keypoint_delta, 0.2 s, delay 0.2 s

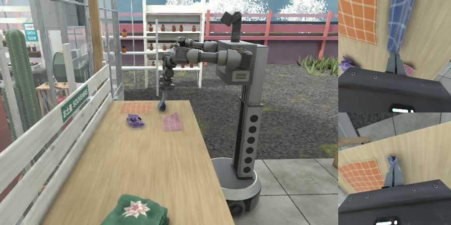R -39 574 2027, -14 99 0, 99 14 4, 2. L -32 573 1802, -14 99 0, 99 14 3, 2. Base. Camera 1486, 0 36 93, 100 0 0

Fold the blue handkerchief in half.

R550528503471490498461494498 L550527502462494497472490498 B500500500
